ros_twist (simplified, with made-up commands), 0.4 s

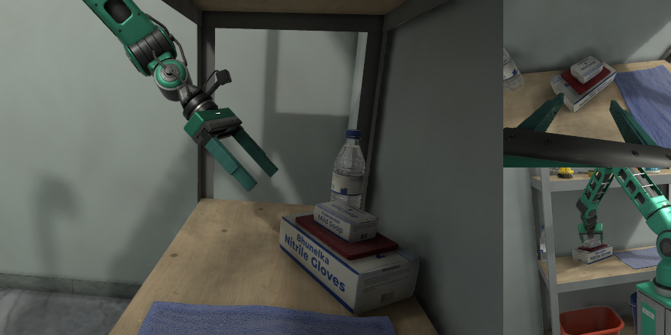R 259 -812 165, -36 -67 -65, -88 48 -1, 99. Camera -381 -747 347, 97 -7 -25, -6 -100 4

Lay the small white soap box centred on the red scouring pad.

finished: true
